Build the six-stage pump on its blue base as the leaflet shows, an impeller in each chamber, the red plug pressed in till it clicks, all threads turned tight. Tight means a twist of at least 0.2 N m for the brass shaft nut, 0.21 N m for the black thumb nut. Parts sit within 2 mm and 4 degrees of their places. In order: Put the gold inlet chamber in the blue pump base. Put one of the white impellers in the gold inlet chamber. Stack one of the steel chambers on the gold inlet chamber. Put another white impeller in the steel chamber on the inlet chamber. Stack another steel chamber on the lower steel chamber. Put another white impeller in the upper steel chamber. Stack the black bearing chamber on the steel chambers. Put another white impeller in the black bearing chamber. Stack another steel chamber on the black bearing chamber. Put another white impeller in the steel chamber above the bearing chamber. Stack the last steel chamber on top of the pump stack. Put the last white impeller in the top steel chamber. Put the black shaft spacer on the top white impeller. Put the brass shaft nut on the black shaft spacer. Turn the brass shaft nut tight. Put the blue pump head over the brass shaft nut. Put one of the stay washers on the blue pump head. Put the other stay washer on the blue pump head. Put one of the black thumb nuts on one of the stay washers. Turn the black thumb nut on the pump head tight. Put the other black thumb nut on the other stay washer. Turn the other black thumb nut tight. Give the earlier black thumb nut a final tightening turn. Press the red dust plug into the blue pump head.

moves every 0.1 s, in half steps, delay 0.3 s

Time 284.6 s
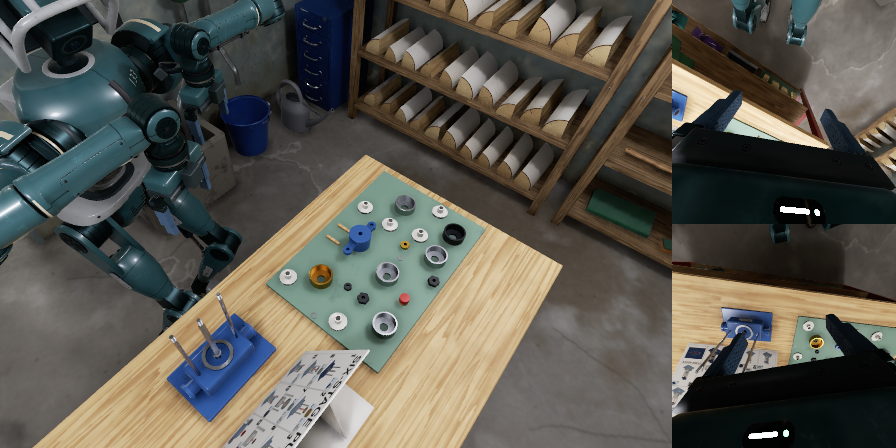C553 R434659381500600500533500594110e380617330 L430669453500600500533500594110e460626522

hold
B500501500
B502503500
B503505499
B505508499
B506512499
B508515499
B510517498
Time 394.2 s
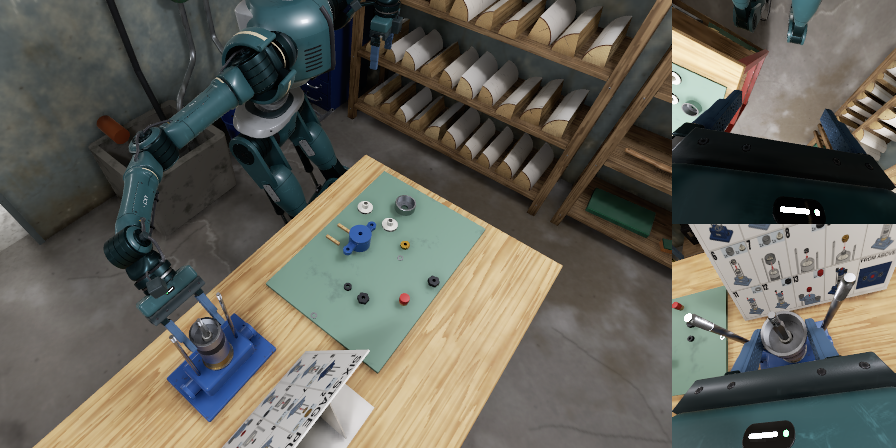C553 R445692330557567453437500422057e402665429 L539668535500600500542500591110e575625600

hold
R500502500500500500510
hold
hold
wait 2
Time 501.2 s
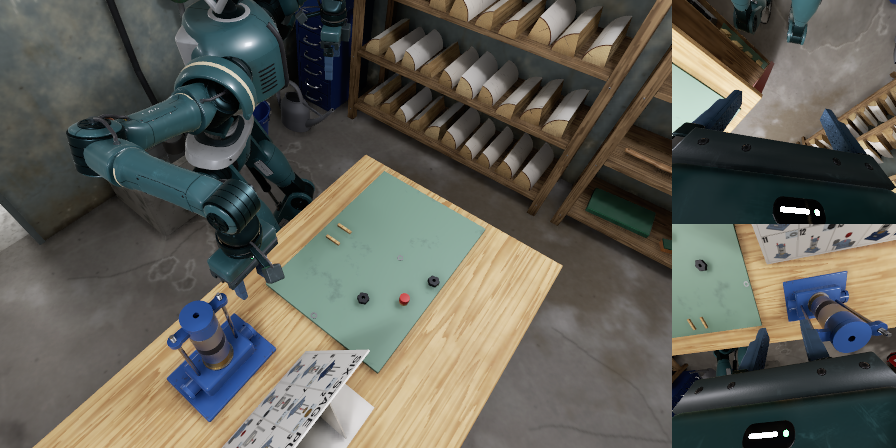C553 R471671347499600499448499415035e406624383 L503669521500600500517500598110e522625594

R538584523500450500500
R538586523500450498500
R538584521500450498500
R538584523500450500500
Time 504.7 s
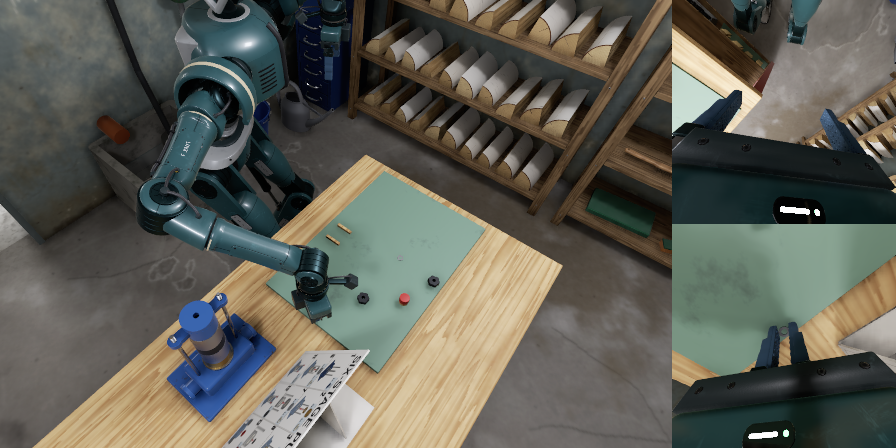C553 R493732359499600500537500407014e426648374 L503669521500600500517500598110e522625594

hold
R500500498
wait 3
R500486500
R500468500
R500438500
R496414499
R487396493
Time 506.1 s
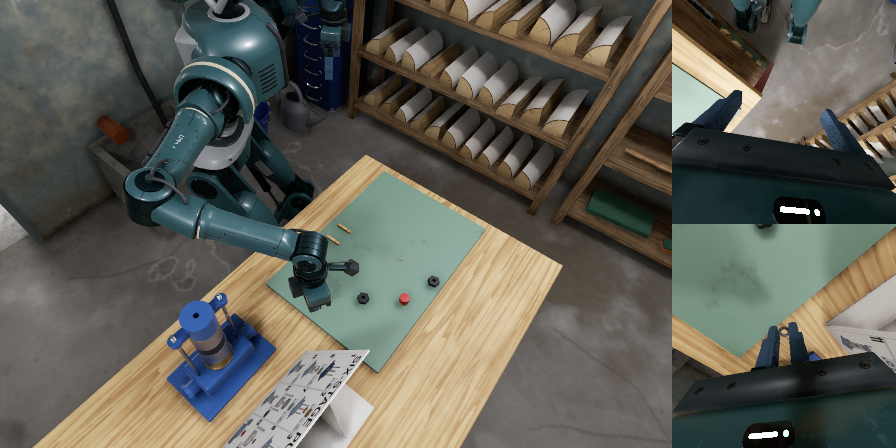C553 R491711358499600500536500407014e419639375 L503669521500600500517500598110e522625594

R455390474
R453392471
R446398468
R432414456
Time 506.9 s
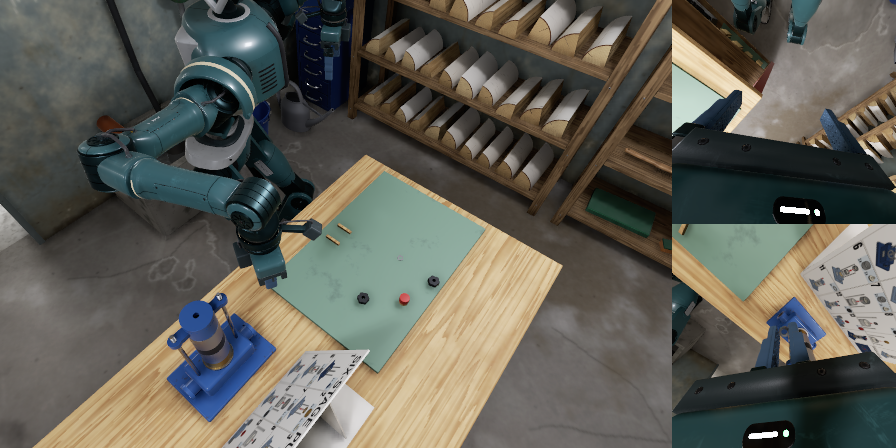C553 R470666345500600500536500407014e406626383 L503669521500600500517500598110e522625594

R399506430
R404506434
R413506440
R438504458
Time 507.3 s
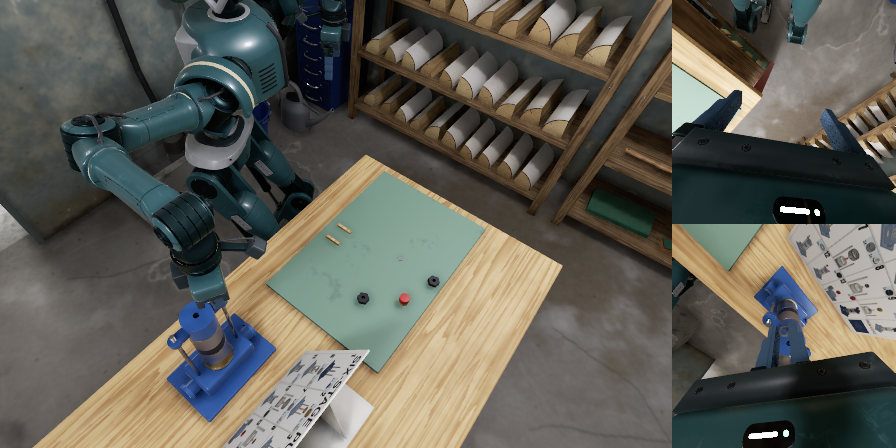C553 R451663333500600500536501407014e401622386 L503669522500600500517500598110e522625594

R463504473
R482502488
R493502494
R498500498
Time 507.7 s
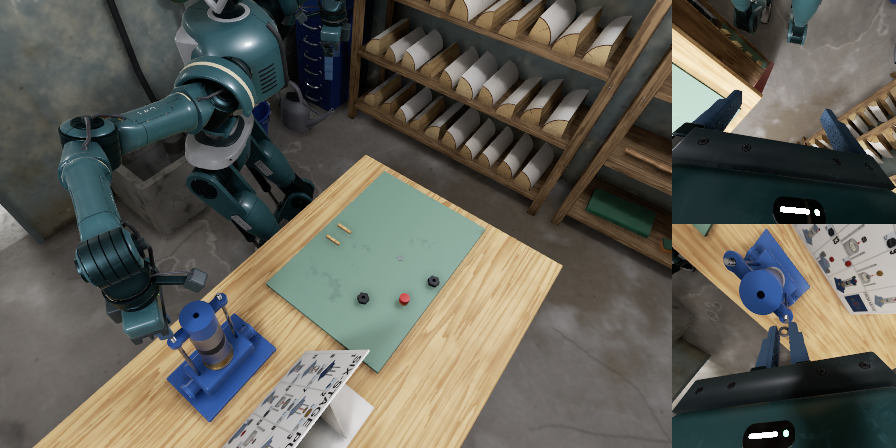C553 R432664320500600501536501407014e401623386 L503668521500600500517500598110e522625594

hold
hold
hold
hold
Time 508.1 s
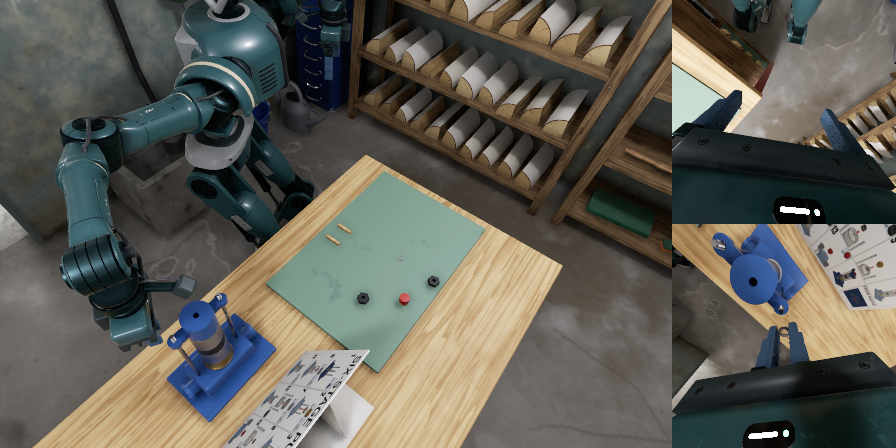C553 R431664319499600500536500407014e401624386 L503669521500600500517500598110e522625594

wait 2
R515506505
R528514510
R526522510
R515526507
R505524503
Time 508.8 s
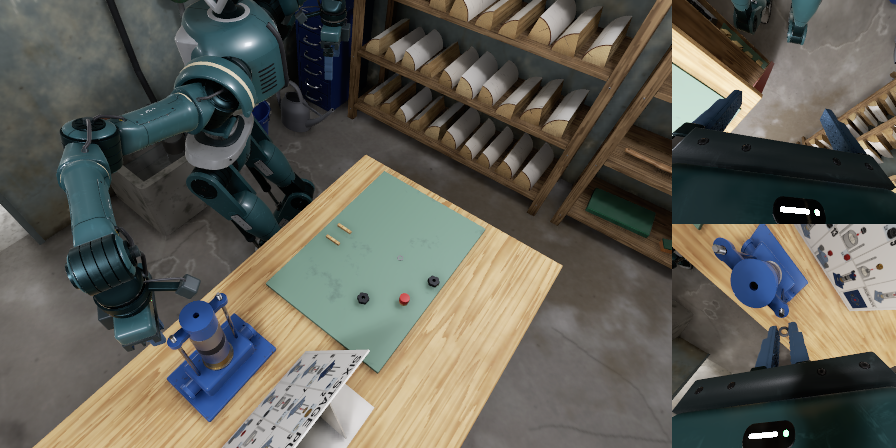C553 R433665320499600500536500407014e401624386 L503668521500600500517500598110e522625594

R502522500
R500522500
R500522500
R500516500
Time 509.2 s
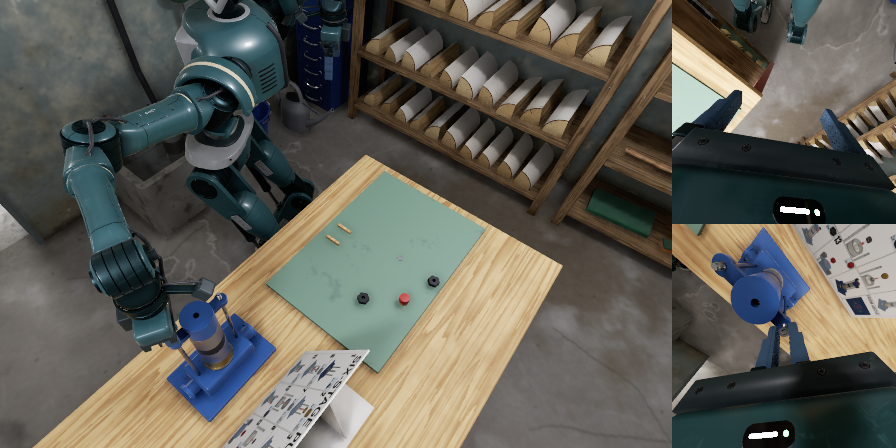C553 R436671321499600500536500407014e400625386 L503668521500600500517500598110e522625594

hold
hold
hold
R498500500498500500508
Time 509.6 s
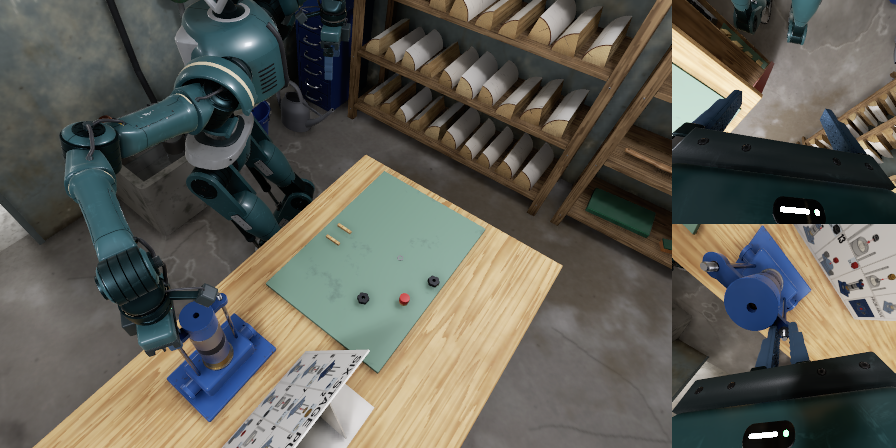C553 R436674321499600500536501407014e400626386 L503668521500600500517500598110e522625594

hold
R500500500
hold
hold
hold
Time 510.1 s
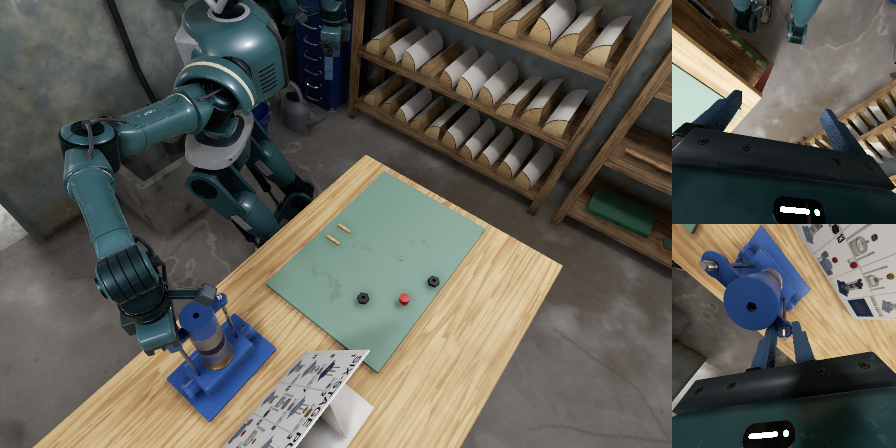C553 R436674321499600499536500407022e399626386 L503669521500600500517500598110e522625594

R500486500
R502468500
R514452511
R533450528
R561468550e502492500
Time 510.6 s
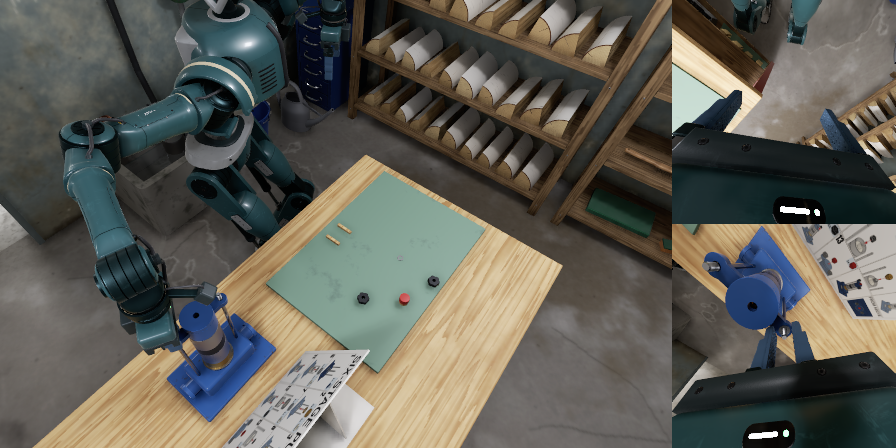C553 R436671321499600499536500407022e400625386 L503668521500600500517500598110e522625594

R585490568
R596500575
R598504577502500498504
R598512577502494498500
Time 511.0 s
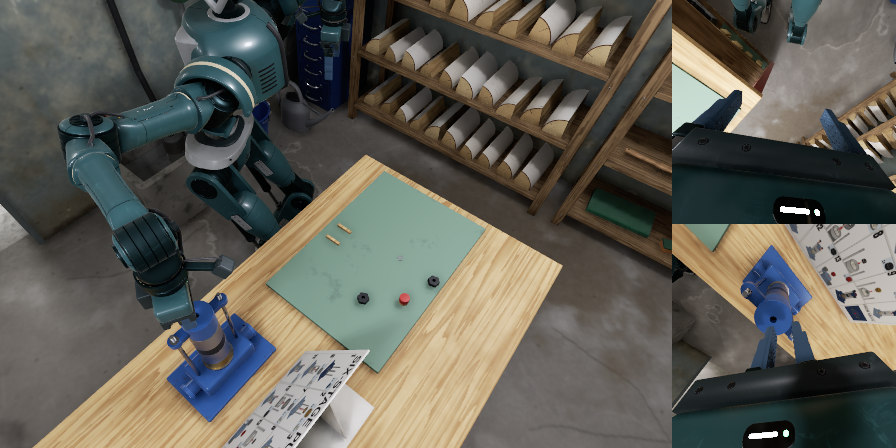C553 R448664331499600499536499407022e400623387 L503669521500600500517500598110e522625594

R598520575502488498500
R599530573502480500500
R598540567500474500500
R597548562500470498500
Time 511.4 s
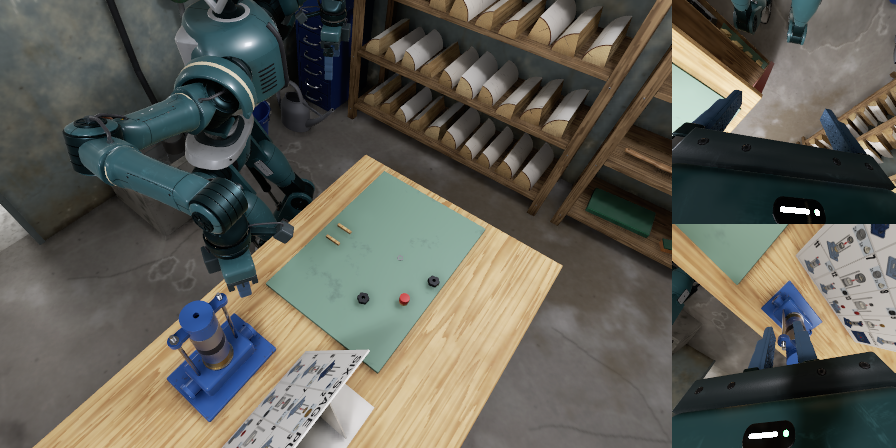C553 R466666345499600499539500408026e403623385 L503668521500600500517500598110e522625594

R595550562500466498500e567572464
R593552562502464498500e580606464
R591552559502466500500e600636473
R591552559500466500500
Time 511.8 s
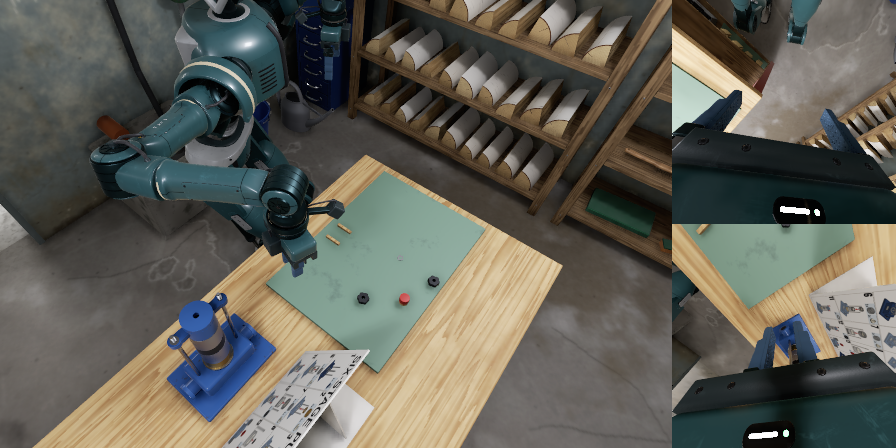C553 R489676361499600499559500419026e418634377 L503668521500600500517500598110e522625594

R595550562500466498500e599592506
R596552564500464500500e592550512
R596552564500464500500e585516513
R595552562500464500500e582514518
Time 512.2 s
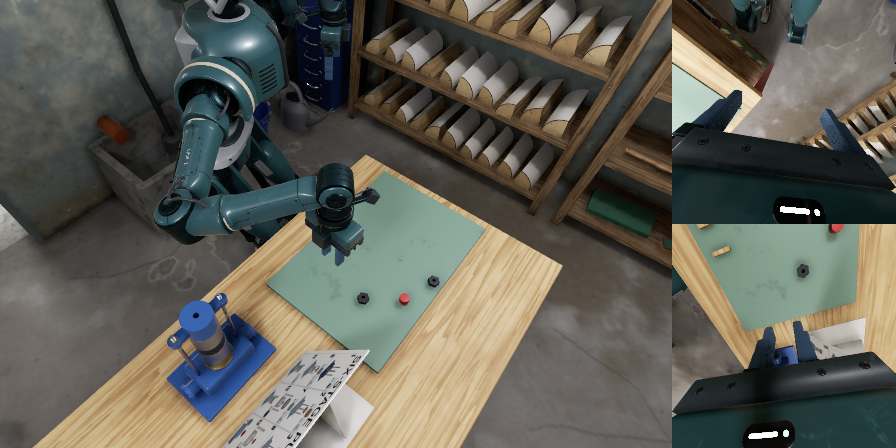C553 R509687374499600500578501437026e439659374 L503668521500600500517500598110e522625594

R595552562500466498500
R593554562500466498500
R593556562500464498500
R584560555500468498500
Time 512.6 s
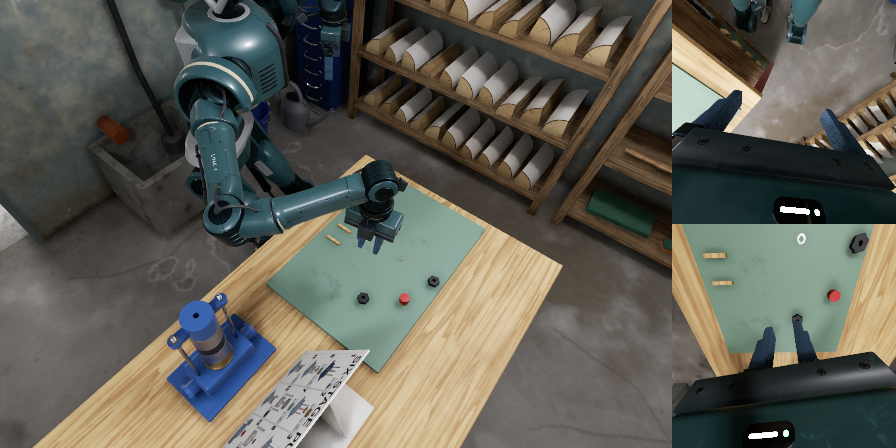C553 R529698387499600500591501459026e458664379 L503668521500600500517500598110e522625594

R572564547500474498500
R543556528500484500500
R518544510
R502526500500498498500
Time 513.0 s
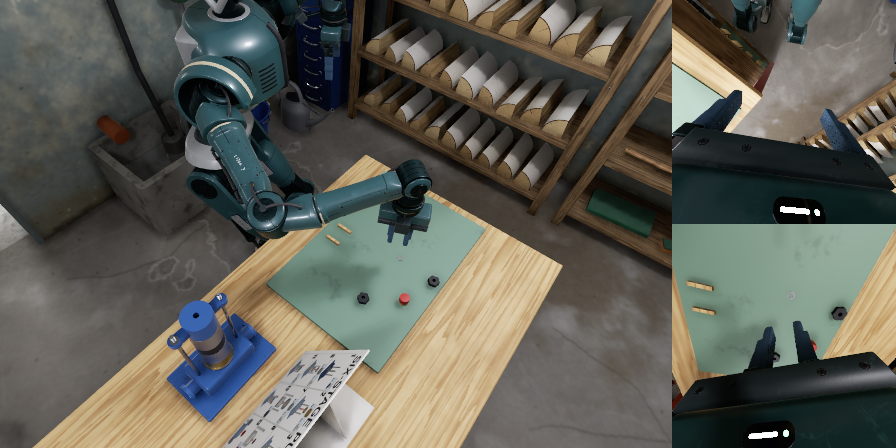C553 R547710399499600500598501482026e475670388 L503669521500600500517500598110e522625594

R500512500
hold
hold
hold
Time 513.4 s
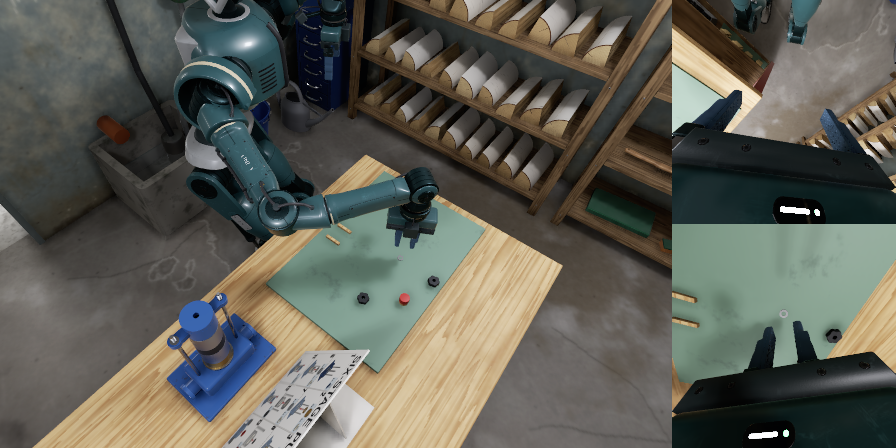C553 R550716400500600500599500485026e477672390 L503669521500600500517500598110e522625594

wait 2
R500516500
R498534500
R498554500
R500566498
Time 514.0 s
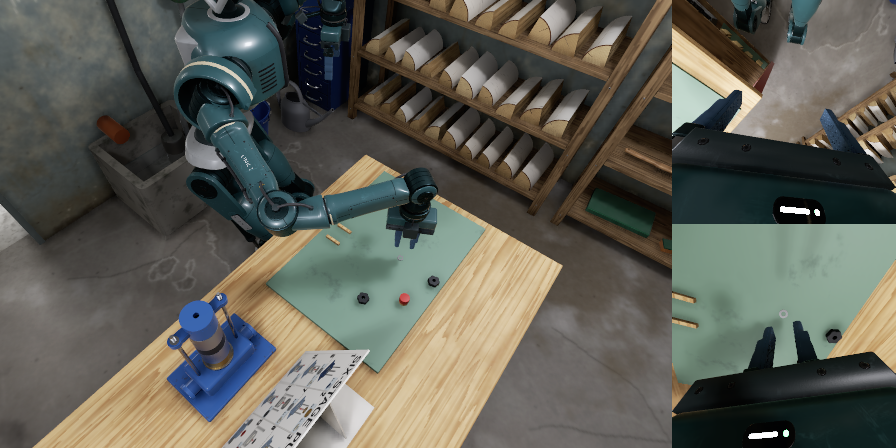C553 R550716400500600500599500485026e476672390 L503669521500600500517500598110e522625594

R500558500
R498536500
R498518500
R500508500500500500497
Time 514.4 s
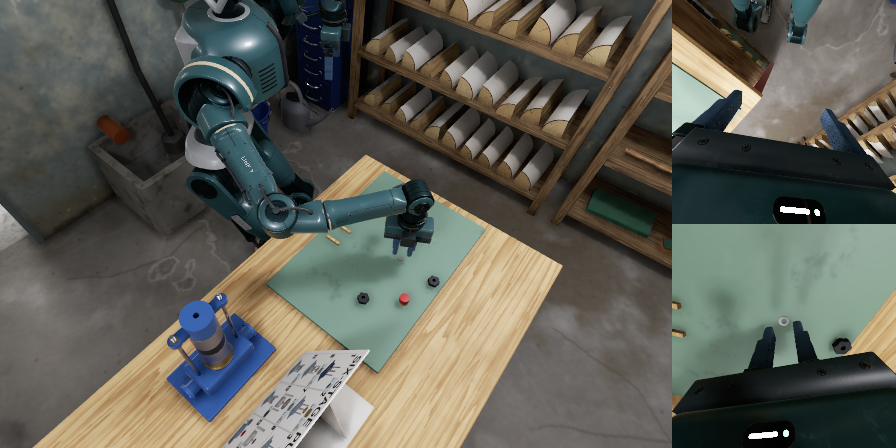C553 R549728400500600500599500485026e475677391 L503669521500600500517500598110e522625594

hold
R500502500500500500497
hold
R500502500500500500497
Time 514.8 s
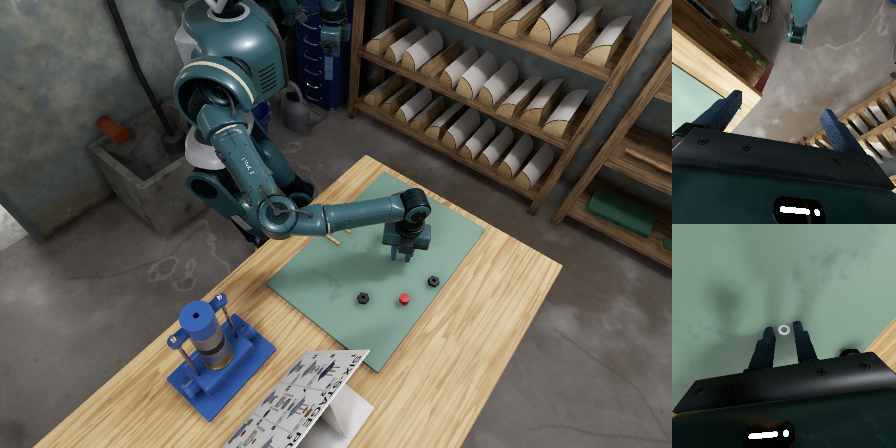C553 R549732400500600500599500485023e475677391 L503668521500600500517500598110e522625594

hold
R500502500500500500497
hold
R500502500500500500497
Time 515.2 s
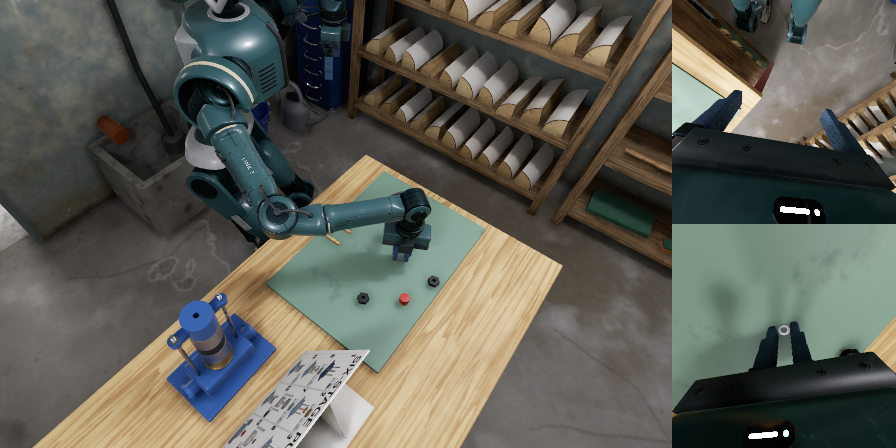C553 R549732400500600500599500485018e475677391 L503669521500600500517500598110e522625594

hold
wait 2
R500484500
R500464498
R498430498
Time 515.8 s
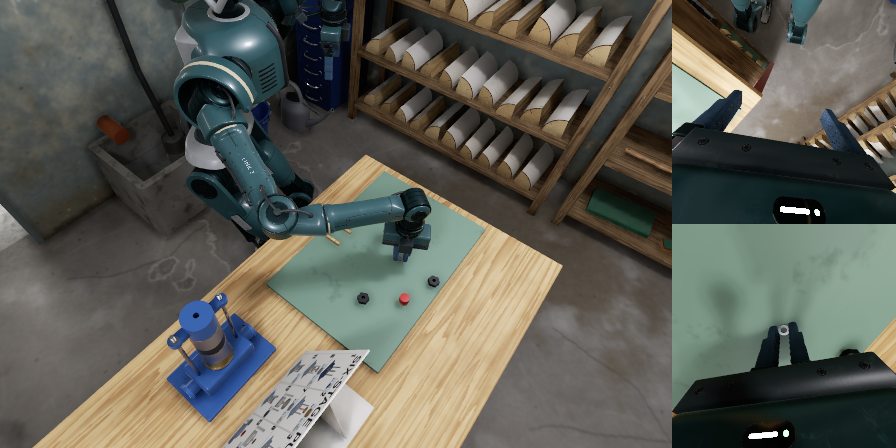C553 R549732400500600499599500485014e475677391 L503669521500600500517500598110e522625594

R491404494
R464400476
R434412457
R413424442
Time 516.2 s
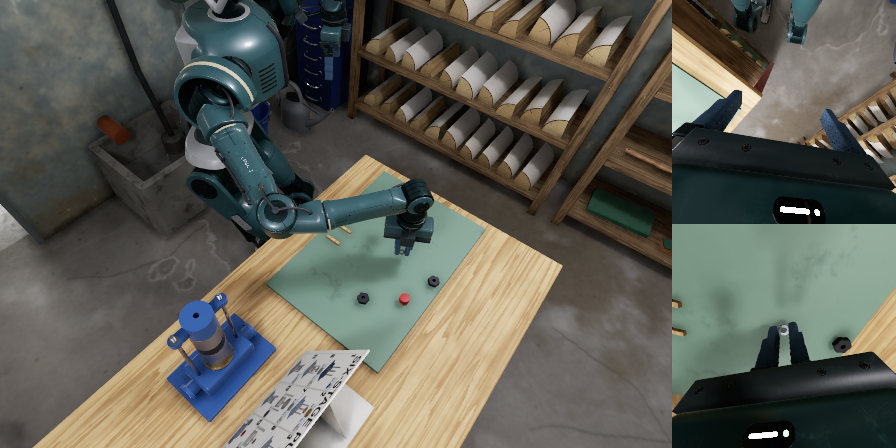C553 R548718400500600499599500485014e475672389 L503669521500600500517500598110e522625594

R405432438
R401436437
R402438435
R402438435
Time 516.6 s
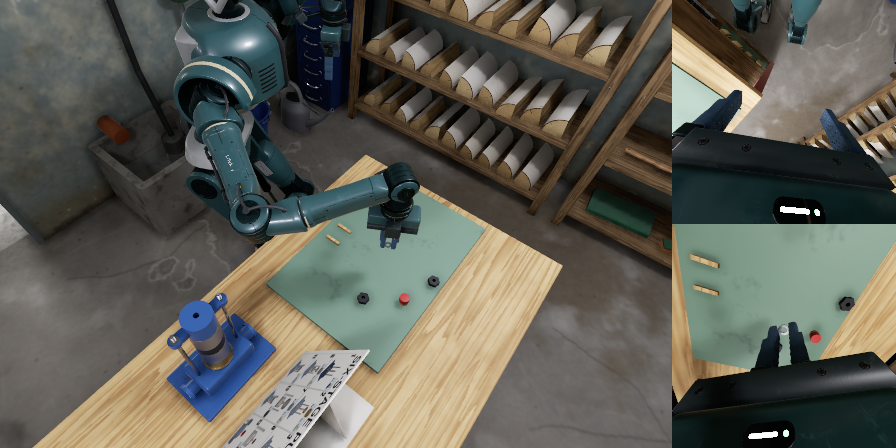C553 R535703390500600499599499485014e465666381 L503668521500600500517500598110e522625594

R400436435
R400436435
R404438436
R404438436
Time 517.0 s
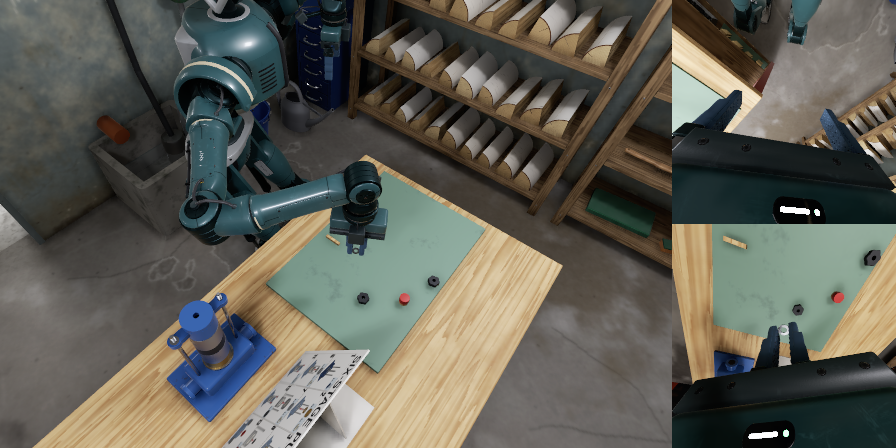C553 R511688375500600500599500485014e439654374 L503669521500600500517500598110e522625594

R402438435
R402440435
R400444435e429450525
R394456434e424432537
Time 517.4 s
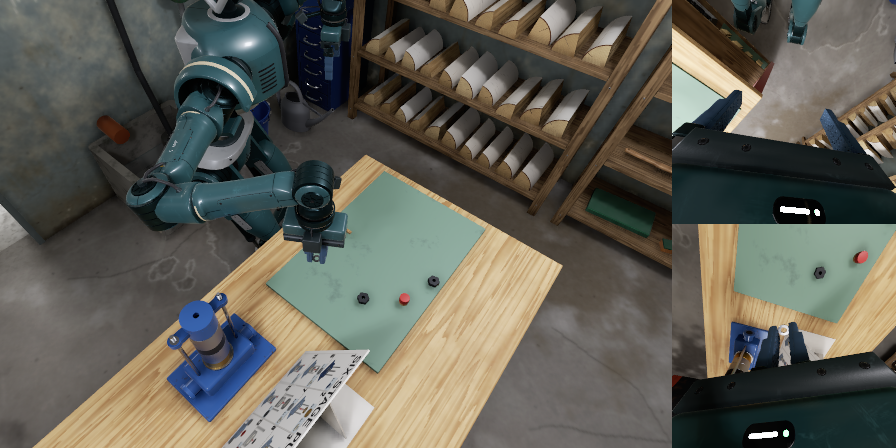C553 R490674361500600500599500485014e420642375 L503669521500600500517500598110e522625594

R392470433e430414548
R396486434e445428545
R403498438
R428504453
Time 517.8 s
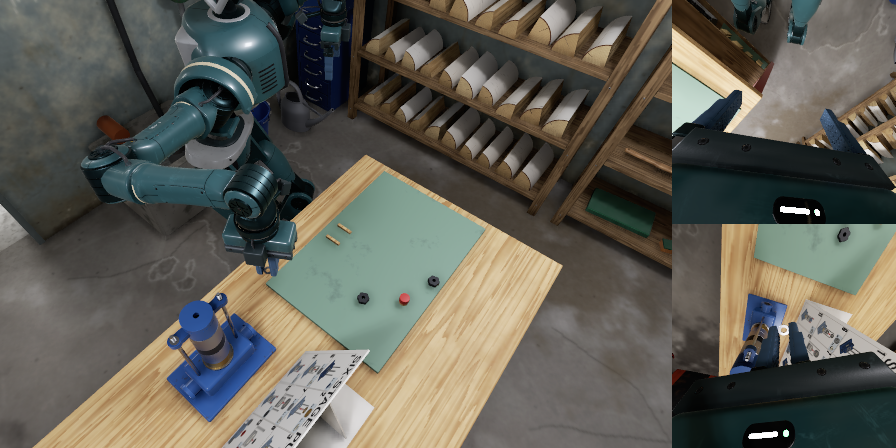C553 R468665347500600500599500485014e405628382 L503668521500600500517500598110e522625594

R455504472
R478502487
R491502494
hold
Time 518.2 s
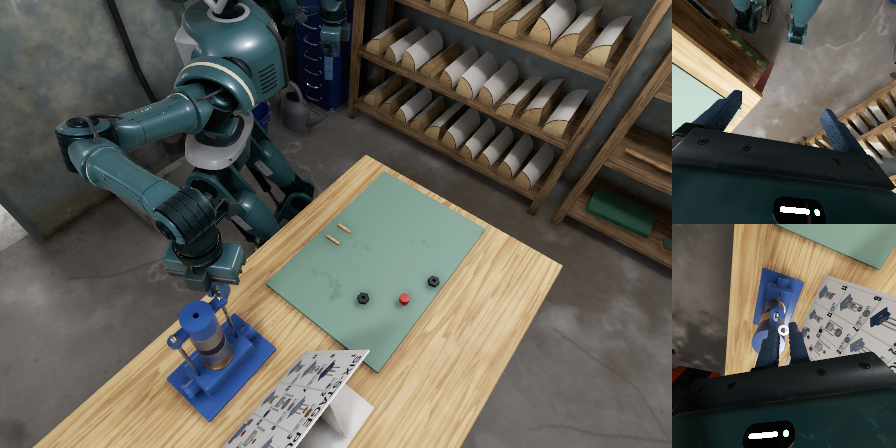C553 R453665338500600500599500485014e399624387 L503668521500600500517500598110e522625594

hold
R502500500
hold
hold
hold
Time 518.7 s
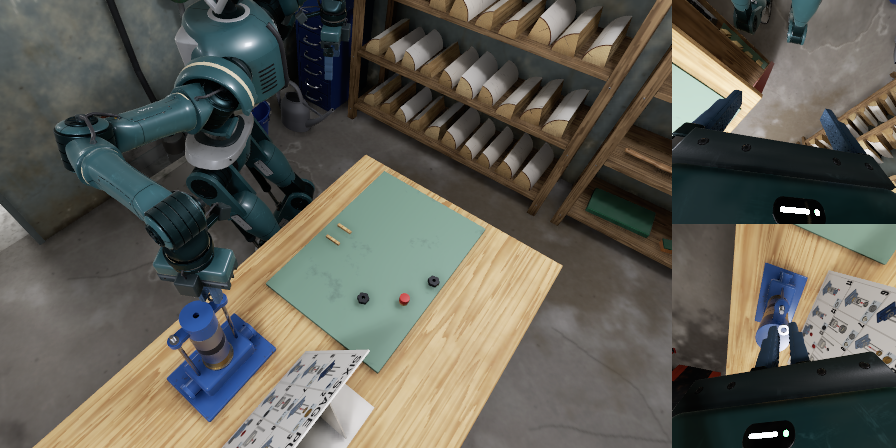C553 R451665336500600500599500485014e398624387 L503669521500600500517500598110e522625594

hold
R503506515
R505514526
R503520523
R501524513
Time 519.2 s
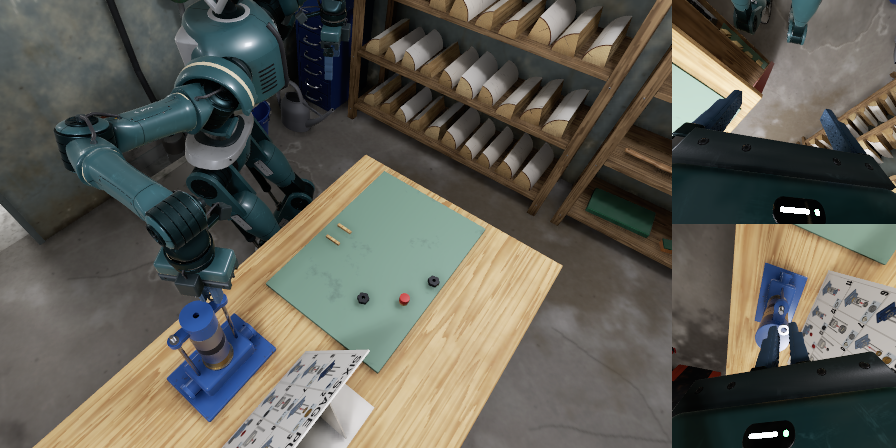C553 R451665337500600500599500485014e397624388 L503669521500600500517500598110e522625594

R501524504
R500522502
R500522500
R500522500
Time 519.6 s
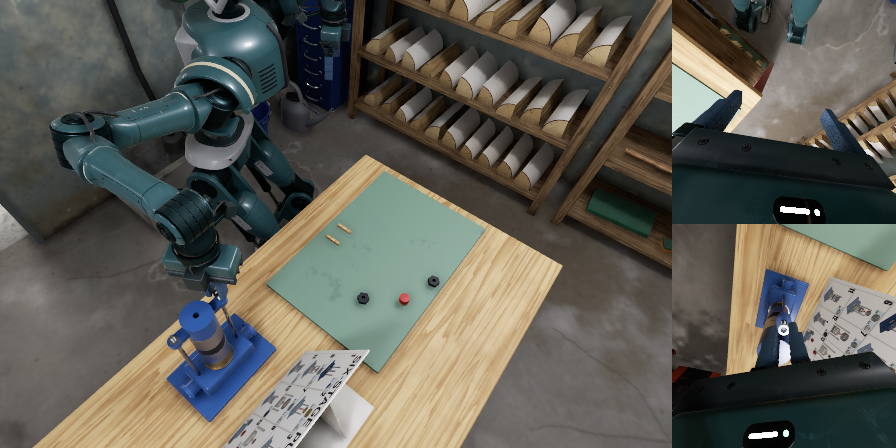C553 R452670341500600500599500485014e395624389 L503669521500600500517500598110e522625594

R500516500
R500508500
hold
hold
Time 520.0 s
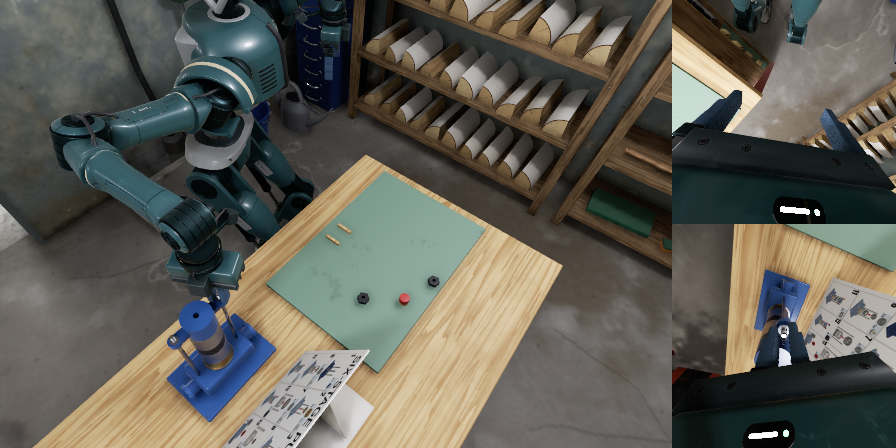C553 R452674341500600500599500485014e395625389 L503669521500600500517500598110e522625594

R500502500500500500508
hold
hold
hold
hold
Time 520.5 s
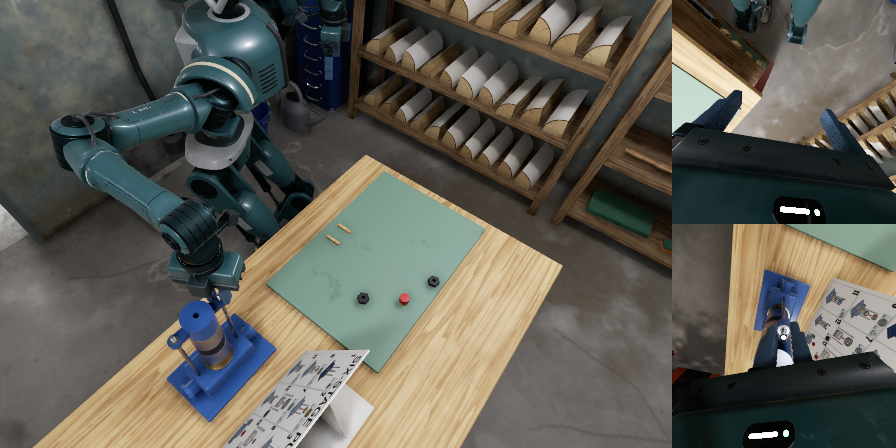C553 R452674341500600500599500485022e395625389 L503669521500600500517500598110e522625594

hold
R500486500
R502470498
R516454502
R539450507
R575472514
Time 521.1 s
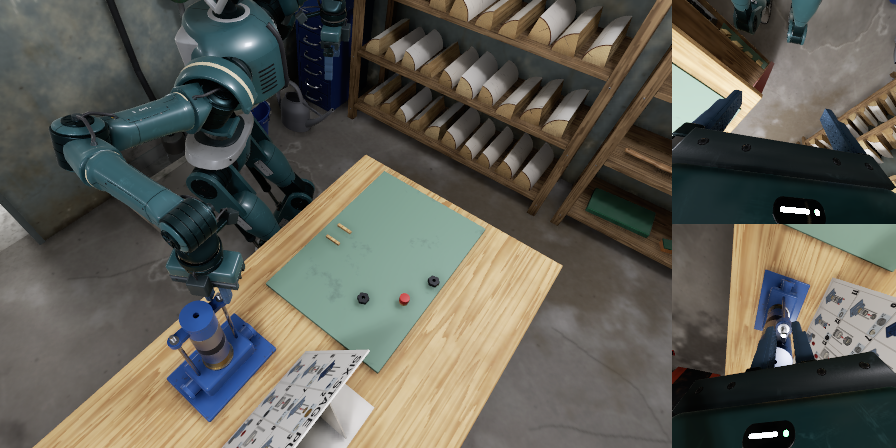C553 R452671341500600500599500485022e395624389 L503669521500600500517500598110e522625594

R602502522500498500520
R608532530500492500500
R603552535500484500500
R594564539500480500500
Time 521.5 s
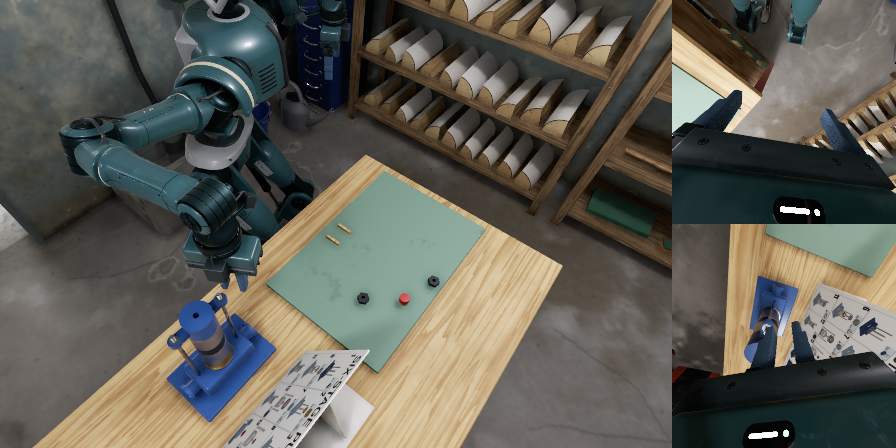C553 R466665344500600500599500485024e405625383 L503668521500600500517500598110e522625594

R589570542500480500500
R589574542500478498500
R587574542500478498500
R587574542500478498500
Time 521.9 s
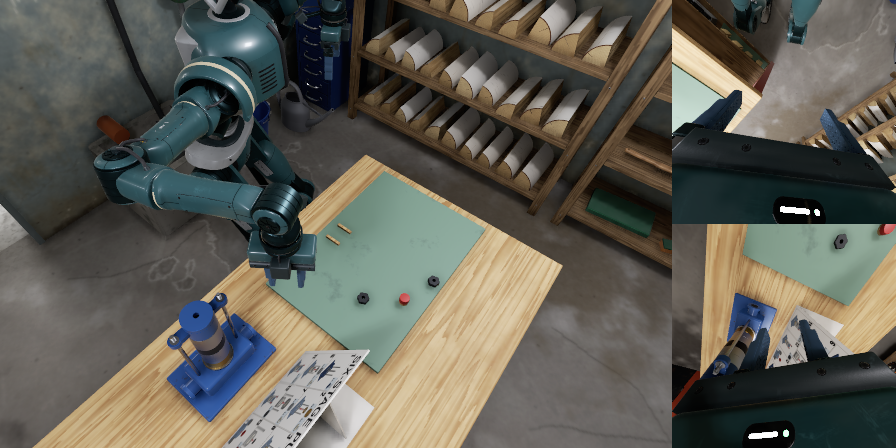C553 R487678352499600500600501498042e418635376 L503668521500600500517500598110e522625594

R587574542500478500500e580598497
R589574542498478500500e583582506
R587574542498478500500e581570514
R574576537500480498500e564562518
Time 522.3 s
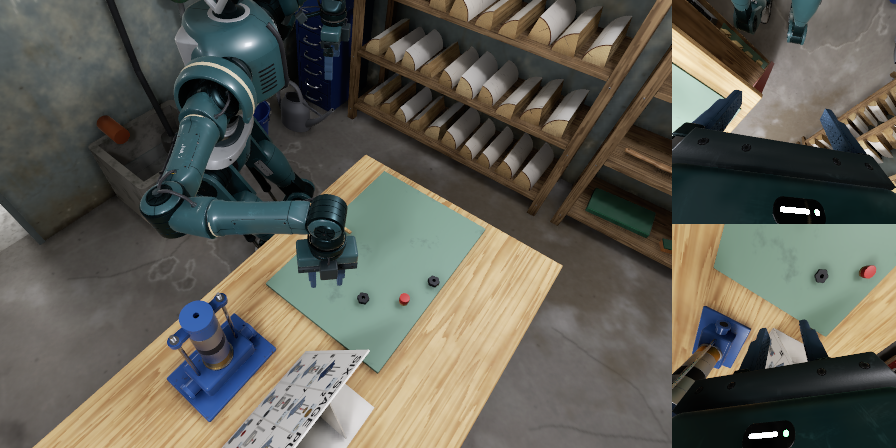C553 R505694361499600500599501515042e434655374 L503668521500600500517500598110e522625594

R559576529500484498500e549552519
R533562516e528530512
R513542507500496500500
R502520500
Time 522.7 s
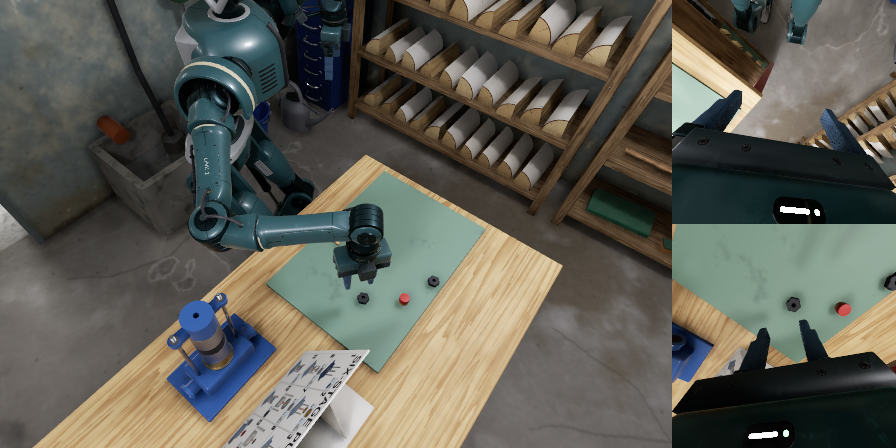C553 R521710369499600500596501529042e448669377 L503669521500600500517500598110e522625594

R500508500
hold
R500500500
hold
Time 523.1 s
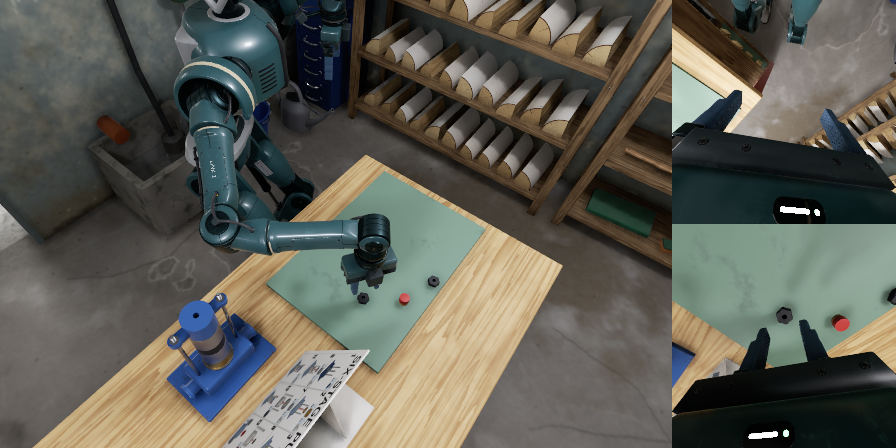C553 R523716369499600500595501531042e450671378 L503668521500600500517500598110e522625594

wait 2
R500512500
R500526500
R500544500
R500552500498498500500
R500546500
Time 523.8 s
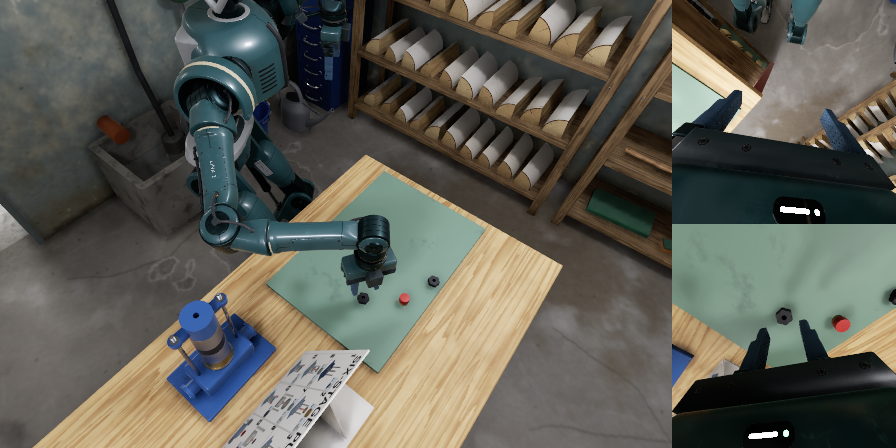C553 R523719369499600500595501531042e449672378 L503669521500600500517500598110e522625594

R500532502
R502516500
R500508500500500500460
R500502500500500500460
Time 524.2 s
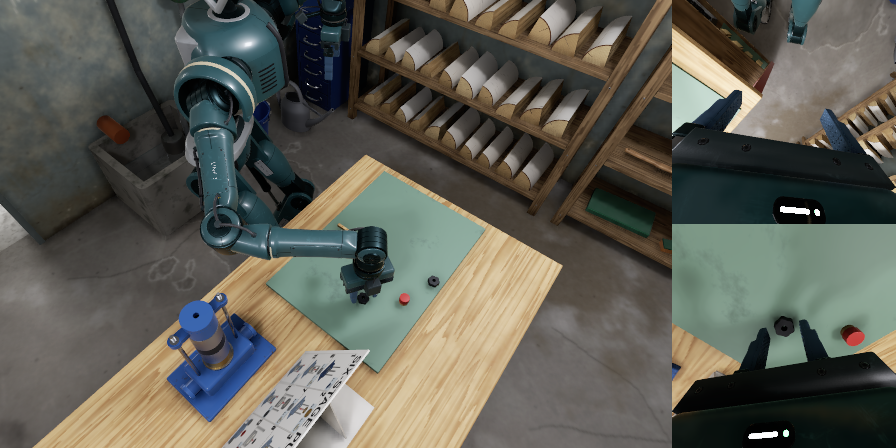C553 R523727369499600499595501532042e449674379 L503669521500600500517500598110e522625594

R500500500500500500462
hold
hold
hold
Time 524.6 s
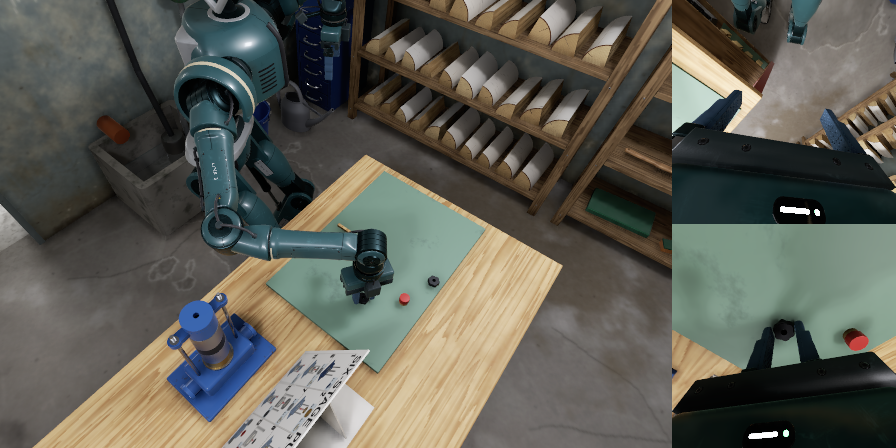C553 R523729370500600499595501532029e449675379 L503669521500600500517500598110e522625594

R500484500
R500464500
R498436500
R495412497
R474398486502502500500
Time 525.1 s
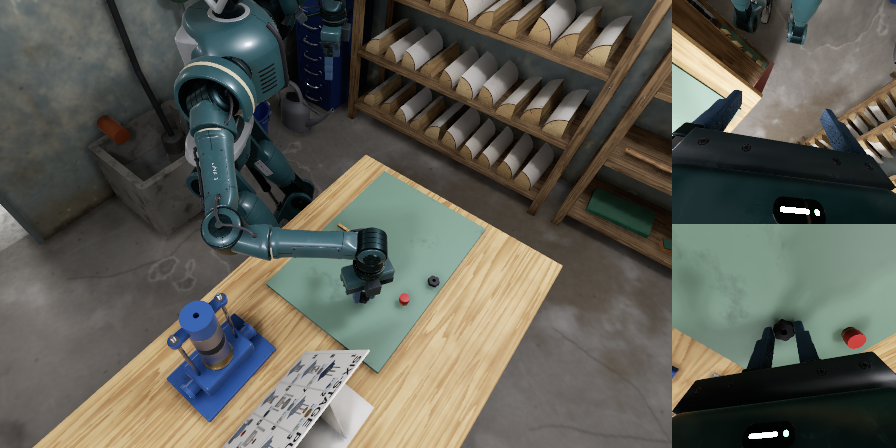C553 R523727370500600499595501532028e449674379 L503669521500600500517500598110e522625594

R452398477502504500500
R432404466500506500500
R420410462500506500500
R416414461502506500500
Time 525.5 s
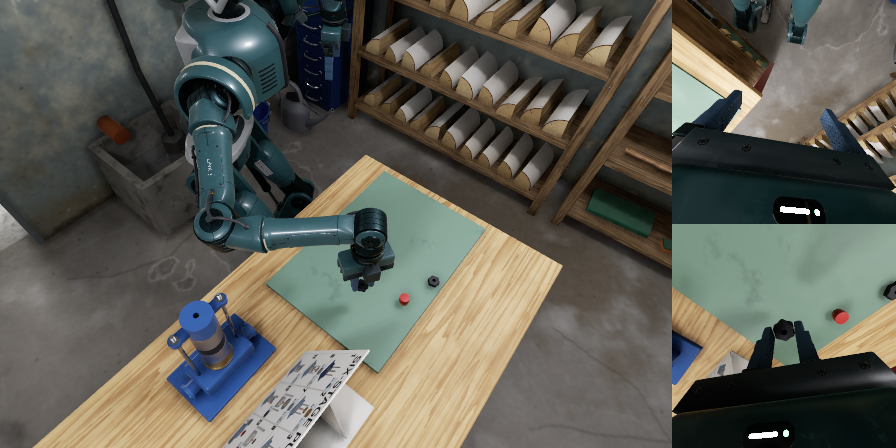C553 R518705367500600500595500530028e445665376 L503669521500600500517500598110e522625594

R416416461502506502500
R417416459500506502500
R417416459500506500500
R417416459500506500500
